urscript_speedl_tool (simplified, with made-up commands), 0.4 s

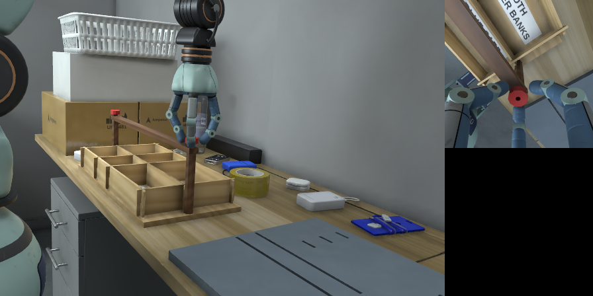R -51 153 836, 0 100 0, 86 0 -51, 33, tips 0 -24 146, 21 12 146, -21 12 146. Base. Camera 325, 1 20 98, 100 -6 0

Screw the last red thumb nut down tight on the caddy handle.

speedl(in_tool([0.000, 0.000, 0.000, 0.00, -0.01, -1.94]), a=5)
rq_move(196)
set_thumb([0.000, 0.000, 0.000])
set_index([0.000, 0.000, 0.000])
set_middle([0.000, 0.000, 0.000])
set_base([0.000, 0.000, 0.000])
